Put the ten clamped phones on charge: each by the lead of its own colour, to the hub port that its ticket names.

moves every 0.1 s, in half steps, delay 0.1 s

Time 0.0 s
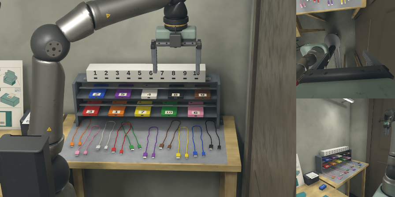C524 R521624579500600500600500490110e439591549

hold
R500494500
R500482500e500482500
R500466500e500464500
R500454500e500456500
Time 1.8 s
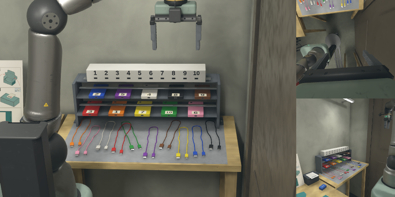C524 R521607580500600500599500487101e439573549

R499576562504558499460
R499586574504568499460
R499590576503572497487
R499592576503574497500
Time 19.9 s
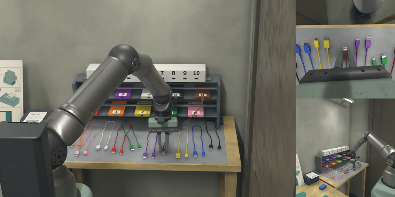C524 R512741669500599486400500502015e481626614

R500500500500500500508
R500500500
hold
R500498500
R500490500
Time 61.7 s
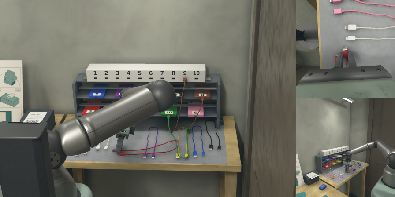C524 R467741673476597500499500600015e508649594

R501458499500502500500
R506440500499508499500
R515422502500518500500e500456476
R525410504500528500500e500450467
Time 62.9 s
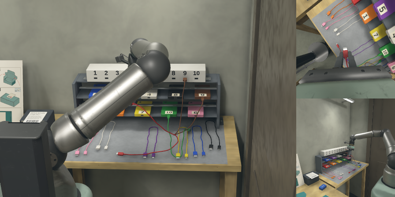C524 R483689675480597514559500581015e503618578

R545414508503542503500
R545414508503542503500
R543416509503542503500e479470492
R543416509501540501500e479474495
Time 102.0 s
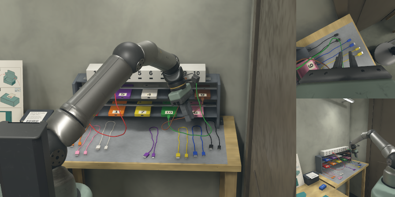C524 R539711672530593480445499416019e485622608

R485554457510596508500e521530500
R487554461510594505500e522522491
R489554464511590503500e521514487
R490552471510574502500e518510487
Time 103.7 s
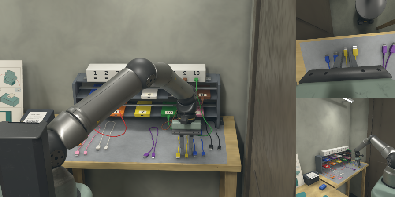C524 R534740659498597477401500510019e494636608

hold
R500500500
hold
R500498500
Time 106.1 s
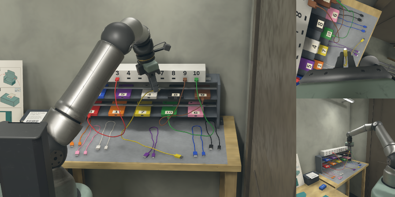C524 R505684686521597509542500409011e479603594

R460586536501418501500
R464602535500422500500
R464608535500424500500e541572528
R464604535500428500500e539580529
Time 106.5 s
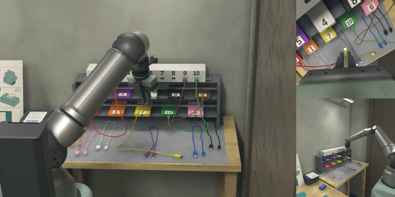C524 R496704694511597519587500451011e486612597

R474586534500442500500
R481564536500458500500
R491540535501476499500
R500522533
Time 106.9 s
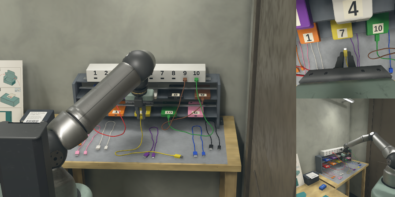C524 R491721702502598522599500489011e492628605

R500510524
R502506514
R504500507500500500500
hold
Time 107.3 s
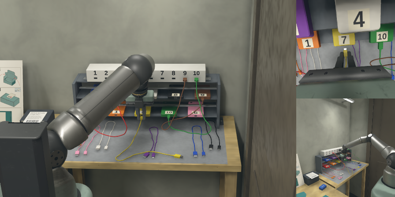C524 R491723707502597523600500490011e491633609

R500500500
hold
hold
hold
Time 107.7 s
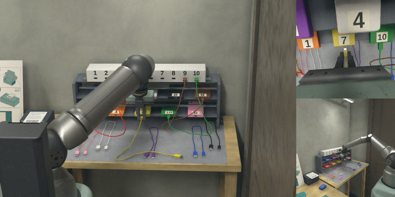C524 R491723707502597523600500490011e491633609

hold
hold
hold
hold
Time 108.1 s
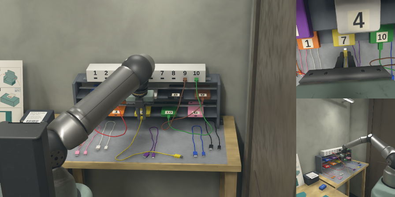C524 R491723707502597523600500490011e491633609

hold
hold
hold
hold
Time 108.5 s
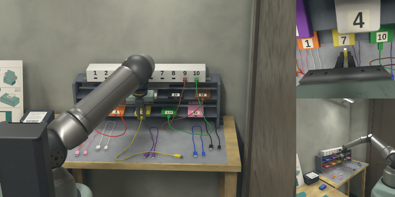C524 R491723707502597523600500490011e491633609

hold
R500500503
R500500506
R500500508
R500500508
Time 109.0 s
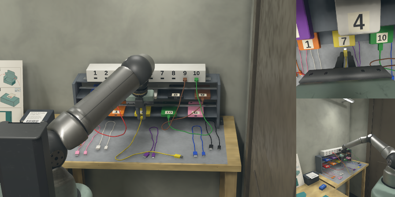C524 R491723708502597523600500490011e491634610

R499500511
R501500513
R502500517
R502500523503500500500
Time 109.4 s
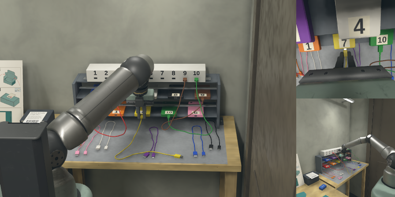C524 R491723709502598521600500490011e490635611

R501500526
R503502527
hold
hold
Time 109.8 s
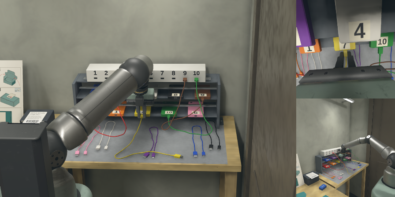C524 R491723710502598520600500491011e489637613

R502502514
R501502507
R500500506
R500500506
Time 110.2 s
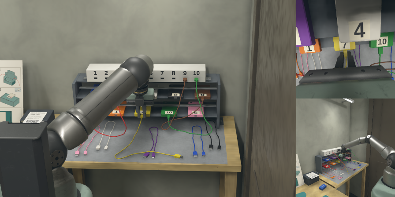C524 R491723710502598522600500491011e489636612

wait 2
R500500503
R500500500503500500510e507500493
R500500500503500500508e509504495
hold
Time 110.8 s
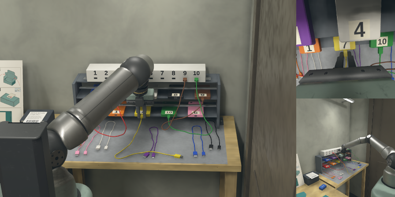C524 R491723710502597523600500491021e490636612

R499492496500500500500
R498480489
R497466473
R499460457500504500504
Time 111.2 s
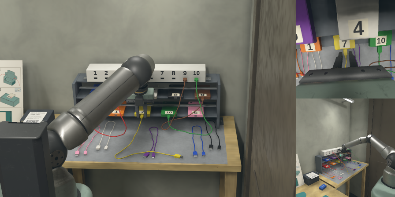C524 R491721709502597523600500490019e491634610

R512470441500522500500
R524488430503542500500
R540508424503566500500e492440459
R555520424503586500500e480448475
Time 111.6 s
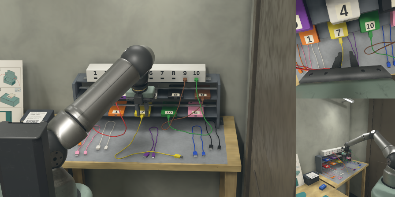C524 R494715697506597524597500474023e491621600

R565528426503596497500e471458491
R565528426503600495500e467468502
R565528426502602496500e472480511
R565528426502602496500e479492516
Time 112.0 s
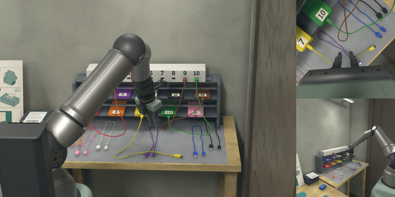C524 R507721680523596516557500418023e486612597

R563530427500600494500e488504519
R559530431500594494500e496516520
R548534446499576496500e505524517
R533534462499554496500
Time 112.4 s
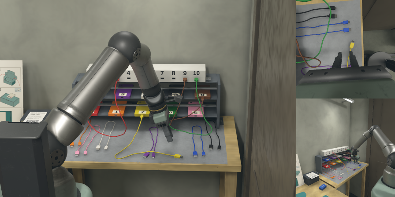C524 R521727664531595495484500401023e483612601

R517530480499528499500
R505520493500508500500
R501512499
hold
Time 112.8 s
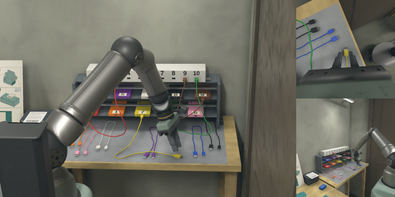C524 R526733658530595487459500409023e485616604

R500500500500500500500
hold
R500502500
R497516500
R497528500
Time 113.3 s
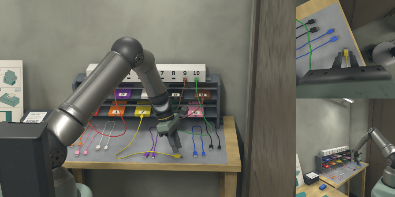C524 R526734658530595487459500409023e485617604

R497532500
R500526500
R500514500
R500504500500502500477
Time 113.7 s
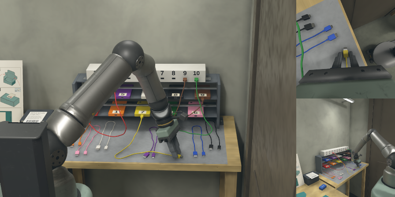C524 R525740658530595487459500409023e485620606

hold
hold
hold
hold
R500490500
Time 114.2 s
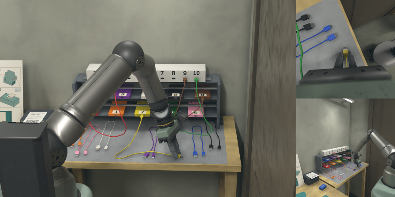C524 R525741658530595487459500409015e485621607

R500476500
R500452500500498500500e498472480
R498432504500496500500e496462471
R495418518500480500500
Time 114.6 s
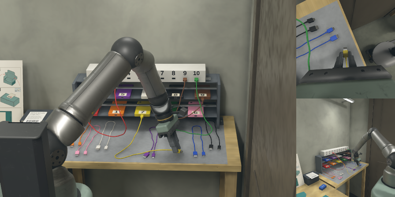C524 R525733659530595487460500408015e485617604

R491414538500460500500
R487414560500438500500
R482418578500418500500
R478426589500406500500e511492477
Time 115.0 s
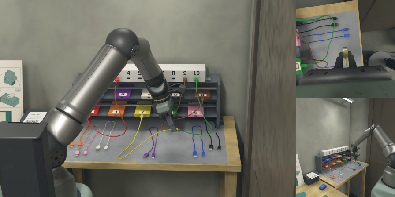C524 R523714669532595499496500400015e482608598

R479432594500402500500e527508479
R479436594500400500500e533520486
R476434596500398500500e537534496
R476434596500400500500e538550509
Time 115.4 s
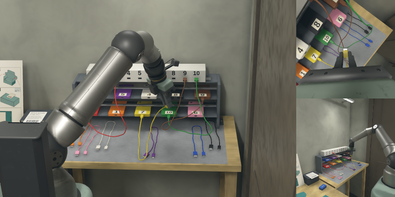C524 R518699689524595521566500425015e486609594

R479436594501404499500
R484448584501420499500
R488466570500440500500
R493488555500466500500
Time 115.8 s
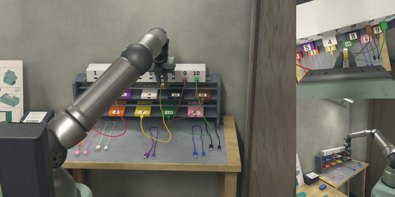C524 R514686709506595532598500480015e492621600

R499504541501488499500
R503508527
R502506517500500500500
hold
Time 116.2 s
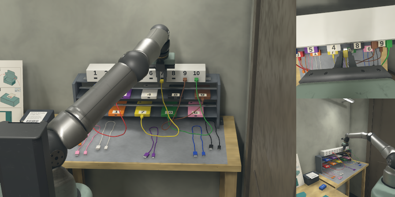C524 R513686717503595532600500490015e489630610

hold
hold
hold
hold
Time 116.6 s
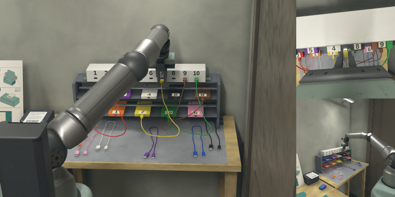C524 R513686717503595532600500490015e488631611

hold
hold
R500500506503500500500
R501502510504500499500
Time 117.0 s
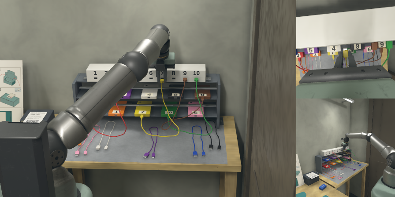C524 R513686718503594533600500490015e488631611

R502502511
R501500510
R501500513
R500500518
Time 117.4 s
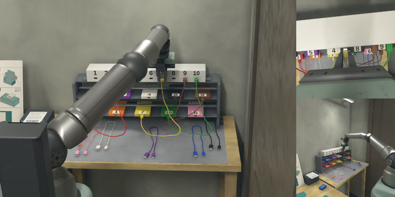C524 R514686720503594534600500490015e487632612

R503500524503500500500
R503502524
R504502526
R503502527
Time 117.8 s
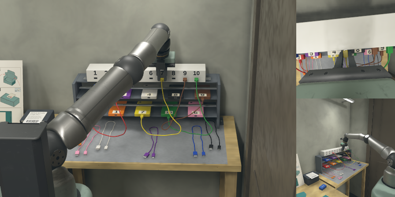C524 R514686722503594533600501491015e484636617

R503502521
hold
R502502514
R502502509
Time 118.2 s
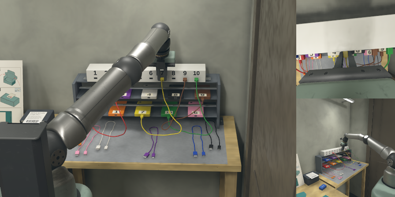C524 R514686722503595532600501491015e483638618

R501502507
hold
hold
R501502504
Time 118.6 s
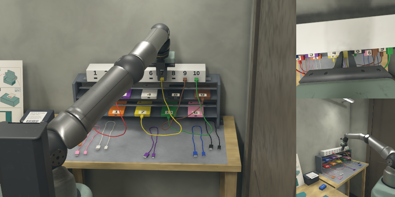C524 R514686722503594533600500491015e485635616

R500502500503500500510
R500502500503500500508
R501500501
R500488497500500500500
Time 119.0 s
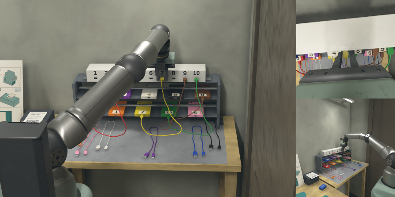C524 R514687722503594535600500491023e486634615

R499482490500502500497
R504476475497512500500
R512478457496526501500e516462464
R527496438493550501500e518454454
